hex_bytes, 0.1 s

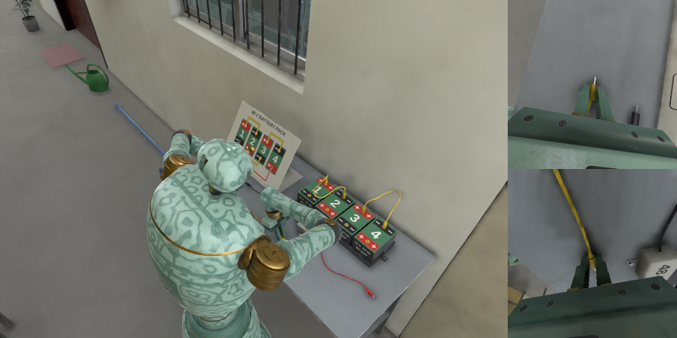R 83 1251 860, 21 95 -24, 76 -1 65, 13. L -151 1250 1140, -32 87 38, 76 -1 65, 13. Base. Camera 1265, -2 70 71, 100 3 0

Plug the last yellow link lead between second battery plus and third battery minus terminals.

7EE8107A9800800800FFF8148087A6800800800FFF800800800
